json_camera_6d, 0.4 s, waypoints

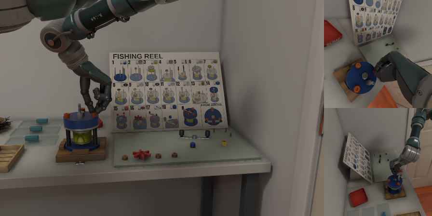R -192 0 869, -9 97 21, 82 -5 57, 0, tips 16 42 124, 20 57 125, 4 55 125, -10 40 66, -21 39 59. Base. Camera 361, 1 -97 -26
{"arm": {"position": [-0.192, 0.000, 0.869], "rotation": [-0.561, -0.227, 0.796, 0.823, -0.047, 0.567], "gripper": 0.000, "thumb": [0.016, 0.042, 0.124], "index": [0.020, 0.057, 0.125], "middle": [0.004, 0.055, 0.125], "ring": [-0.010, 0.040, 0.066], "little": [-0.021, 0.039, 0.059]}, "base": [0.000, 0.000, 0.000]}

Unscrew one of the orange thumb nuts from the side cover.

{"arm": {"position": [-0.192, 0.003, 0.868], "rotation": [-0.995, -0.098, 0.003, 0.023, -0.204, 0.979], "gripper": 0.015, "thumb": [0.012, 0.027, 0.126], "index": [0.022, 0.057, 0.126], "middle": [0.004, 0.057, 0.126], "ring": [-0.010, 0.040, 0.066], "little": [-0.021, 0.039, 0.059]}, "base": [0.000, 0.000, 0.000]}
